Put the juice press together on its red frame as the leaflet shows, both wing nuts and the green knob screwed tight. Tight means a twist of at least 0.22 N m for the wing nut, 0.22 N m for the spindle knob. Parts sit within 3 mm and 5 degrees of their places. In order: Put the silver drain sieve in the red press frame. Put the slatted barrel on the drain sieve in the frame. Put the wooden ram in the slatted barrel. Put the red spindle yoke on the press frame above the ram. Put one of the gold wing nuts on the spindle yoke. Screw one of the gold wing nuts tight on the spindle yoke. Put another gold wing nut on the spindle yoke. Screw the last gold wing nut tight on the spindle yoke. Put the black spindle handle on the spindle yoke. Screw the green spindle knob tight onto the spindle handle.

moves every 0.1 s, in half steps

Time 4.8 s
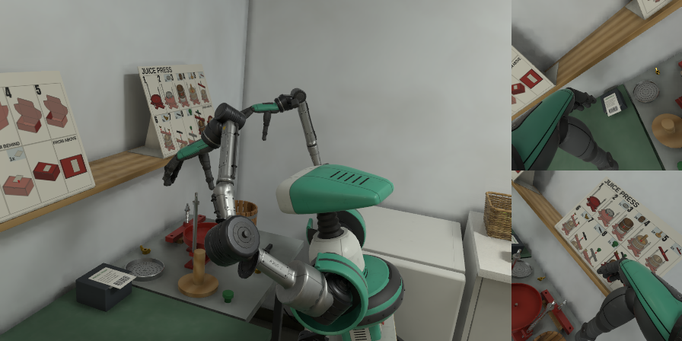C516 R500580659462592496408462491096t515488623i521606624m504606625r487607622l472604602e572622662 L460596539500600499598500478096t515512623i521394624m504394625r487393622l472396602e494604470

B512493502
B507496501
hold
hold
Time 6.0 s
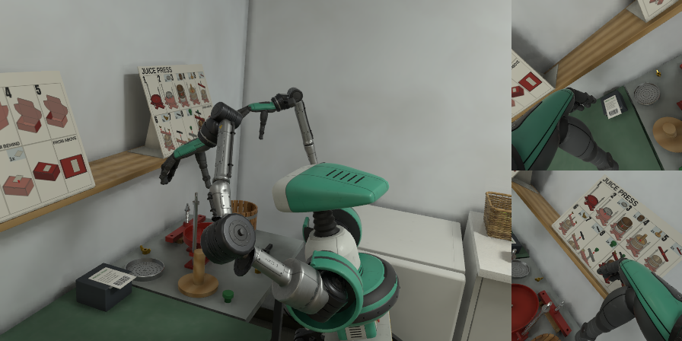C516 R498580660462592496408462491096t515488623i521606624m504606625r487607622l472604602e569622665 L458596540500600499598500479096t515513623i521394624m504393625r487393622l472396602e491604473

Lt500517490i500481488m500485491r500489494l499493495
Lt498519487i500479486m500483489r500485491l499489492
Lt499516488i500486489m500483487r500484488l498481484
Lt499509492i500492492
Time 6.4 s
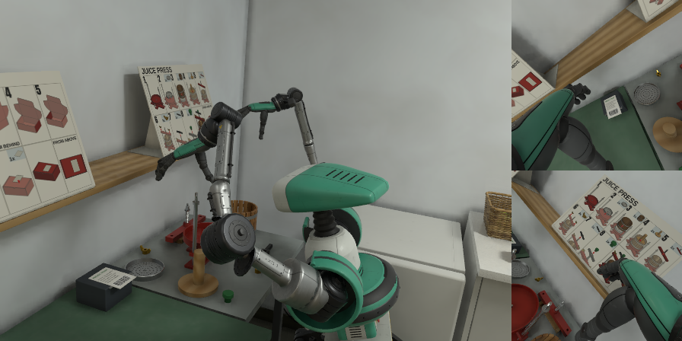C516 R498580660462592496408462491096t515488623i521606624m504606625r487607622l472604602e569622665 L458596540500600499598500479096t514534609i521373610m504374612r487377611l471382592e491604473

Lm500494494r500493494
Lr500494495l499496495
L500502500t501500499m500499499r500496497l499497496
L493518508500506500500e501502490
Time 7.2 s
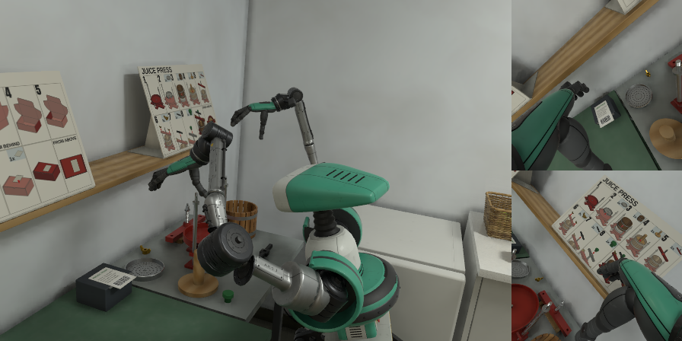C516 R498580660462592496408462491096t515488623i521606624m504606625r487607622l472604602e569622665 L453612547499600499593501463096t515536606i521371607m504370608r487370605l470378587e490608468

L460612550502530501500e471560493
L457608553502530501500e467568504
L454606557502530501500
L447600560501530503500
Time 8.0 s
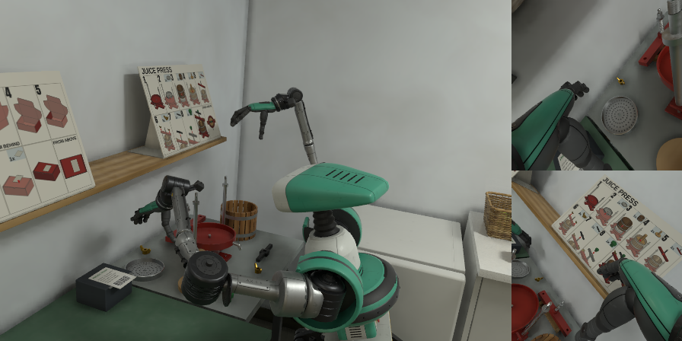C516 R498580660462592496408462491096t515488623i521606624m504606625r487607622l472604602e569622665 L431653572499600501570502429096t515536606i521371607m504370608r487370605l470378587e479632477

L438590574503522503500e489538566
L450594568503518503500
L461596555503514503500
L476586534
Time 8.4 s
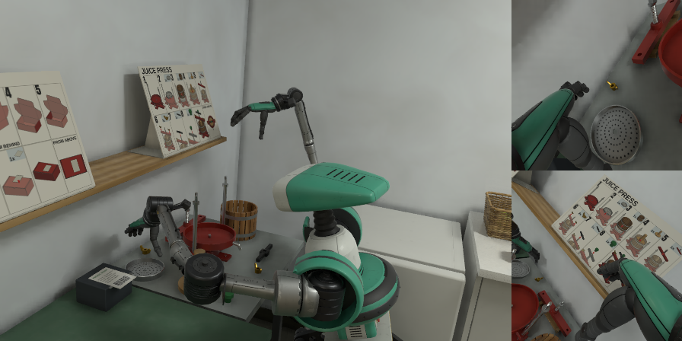C516 R498580661462592496408462491096t515488623i521606624m504606625r487607622l472604602e569622665 L422672584499600502561503421096t515536606i521371607m504370608r487370605l470378587e477640490

L487566515501502503500
L495538503
hold
hold
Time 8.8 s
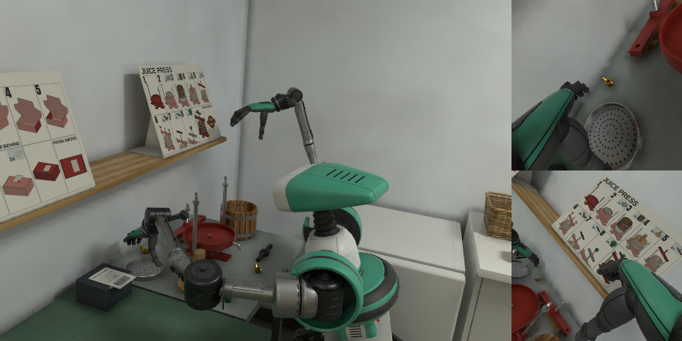C516 R498580660462592496408462491096t515488623i521606624m504606625r487607622l472604602e569622665 L421679585498600503561504421096t515536606i521371607m504370608r487370605l470378587e477645492

hold
L500526500
L501552498
L501564498e498524493
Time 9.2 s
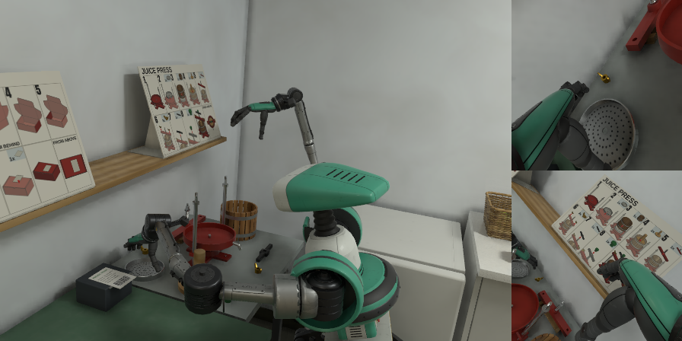C516 R498580661462592496408462491096t515488623i521606624m504606625r487607622l472604602e569622665 L421686585498600503561504421096t515536606i521371607m504370608r487370605l470378587e477647491

L498552499
L500530500
L500510500
hold
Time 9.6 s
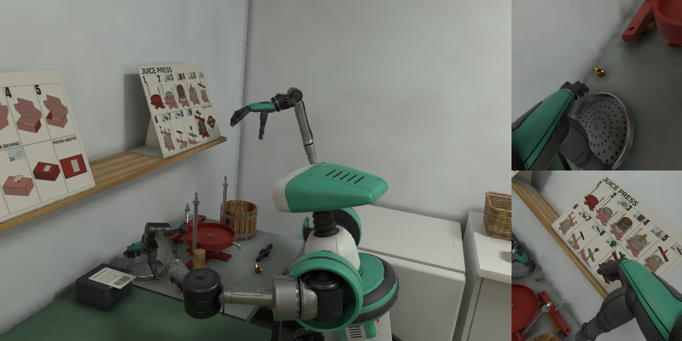C516 R498580660462592496408462491096t515488623i521606624m504606625r487607622l472604602e569622665 L420691585498600503561504421096t515536606i521371607m504370608r487370605l470378587e477650491

hold
Lt500498503i500503503m500503503r500502502l501504504
Lt500496505i500505505m500505505r500505504l502505506
Li500505504m500505504r500505504l501505506
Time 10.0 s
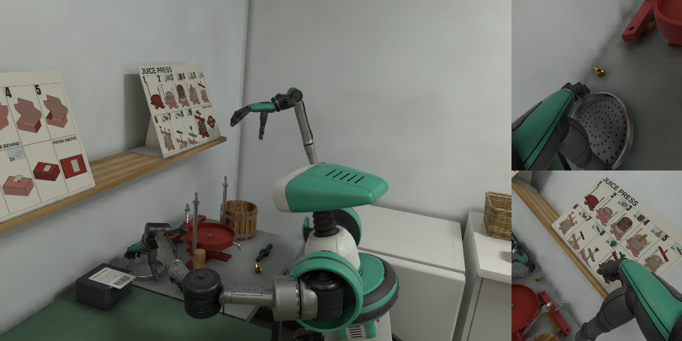C516 R498580660462592496408462491096t515488623i521606624m504606625r487607622l472604602e569622665 L420691585498600503561504421096t515533610i521374611m504373612r487373608l472383592e477650491

Lt500496504i500506505m500506505r500505504l500505505
Lt500496502i500507504m500506504r500504504l500505504
Lt500496502i500506504m500505504r500504504l500505504
Li500505504m500505504r500505504l500505504
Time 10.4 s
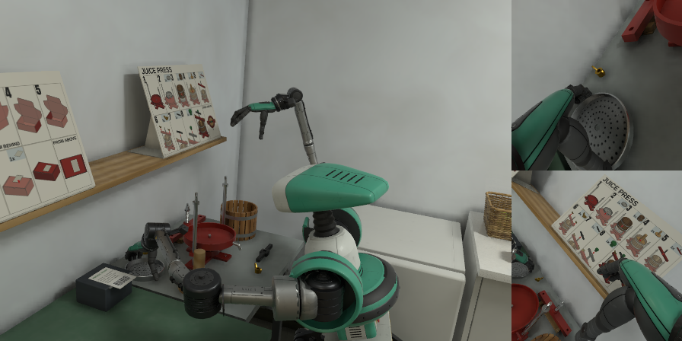C516 R498580660462592496408462491096t515488623i521606624m504606625r487607622l472604602e569622665 L421691585498600503561504421096t515529613i521380615m504379617r487378612l472389597e477650491

Lt500498502i500499500m500505504r500506504l500505504
Lt500503498m500506504r500506504l500505503
Lt500496502i500506502m500502500r500506504l500499499
Lt501480509i500514506m500506500
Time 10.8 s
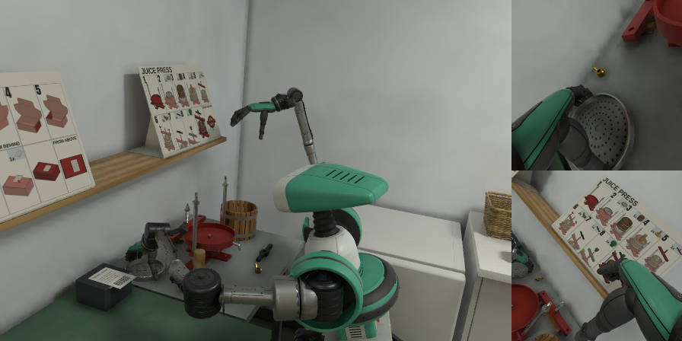C516 R498580660462592496408462491096t515488623i521606624m504606625r487607622l472604602e569622665 L421691585497600503561504421096t515528614i521382616m504383619r488385617l472392600e477650491

Lt502464513i499522508m500511501
Lt502462511i499523507m500514502r500508502
Lt502462509i499527508m500518504r500509503
Lt501460508m501519505l500503502
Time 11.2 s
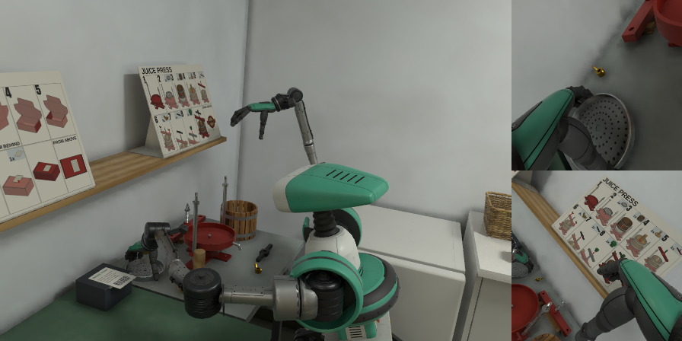C516 R498580660462592496408462491096t515488623i521606624m504606625r487607622l472604602e569622665 L421691585498600503561504420096t518522618i521384618m503384619r487387618l472390598e477650491

L502500501500500500500t499461508i499527508r501506502
Lt496462508r501507502
Rt500502501i500498501m500497500r500497500l500498501 L500498500
Rt500508501i500492501m500492500r500492500l500494503 L500482500
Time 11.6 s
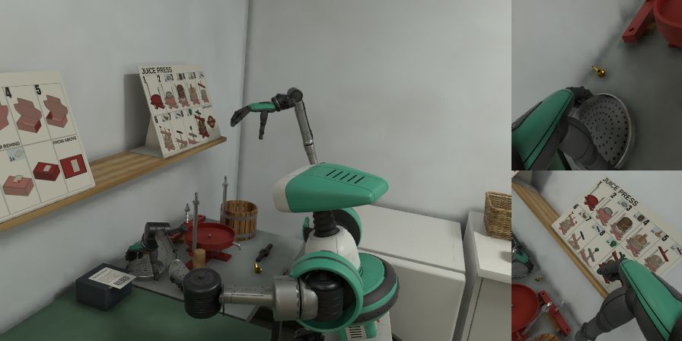C516 R498580660462592496408462491096t515489623i521605625m504605625r488605622l472603603e569622665 L421691585498600503561504421096t517522618i521384618m503384620r487388618l472393600e477650490

Rt500511501i500489501m500488500r500488500l500492504 L503460499t496463507r502507502
Rt500512500i500487500m500488500r500488500 L511432493
Rt500512500i500489500m500488500r500488500l500496502 L525414483
Rt500513500i500488500m500488500r500488500l501493503 L541406471500502500500e500458460
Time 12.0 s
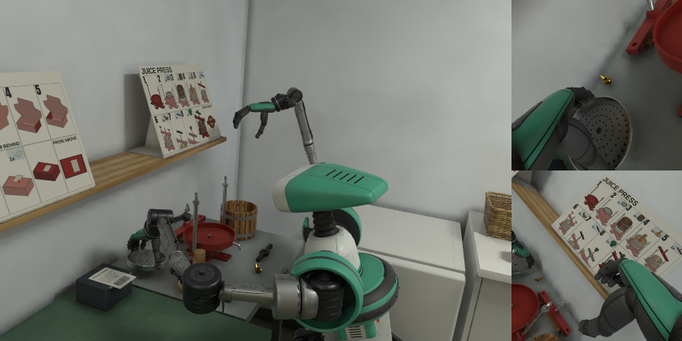C516 R498580661462592496408462491070t515504624i521589625m504590625r488590622l472596607e569622665 L424677583498600503561504421096t515523617i522386619m504385621r487388618l472393600e477645489

Rt500512500i500489500m500488500r500488500l501488503 L555404461e504456451
Rt500506500i500495500m500495500r500495500 L563406455e507458446
Rt500504500i500496500m500496500r500496500 L567408455e509464448
Rt500509500i500495500m500498500l500497500 L574416455e510468451
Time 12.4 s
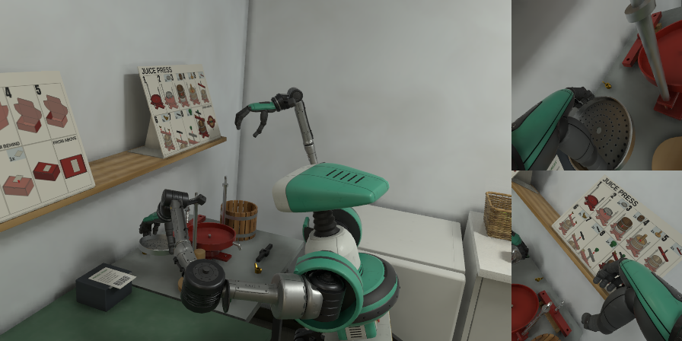C516 R498580660462592496408462491053t515513624i521580625m504581625r488581622l473584609e569622665 L436659574497600503560504420096t515523617i522386619m504385621r487388618l472393600e478637478

Rt500501500i500498500l500499500 L581422459t498463508i497523506m501518503r502508502e513466454
Rt500508499i500495499m500497499l500498500 L591430467499498497500e515464461
Rt500497500i500502500m500499500 L603442475499496497500
Ri500502500 L614462487498494499500
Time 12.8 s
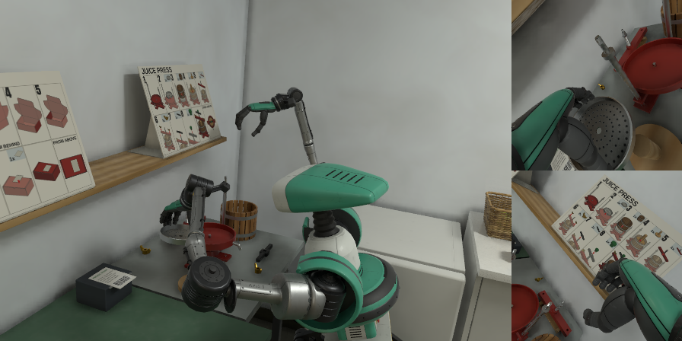C516 R498580660462592496408462491045t515518624i521577625m504579625r488580622l473582610e569622665 L455646568498600503562504422096t515523617i522387620m504386621r487389618l472393600e480631469

L616478498498492499500t498464508
L618496513499492497500e504474506
L615506527501492498500e501470528
L609510546e497470547
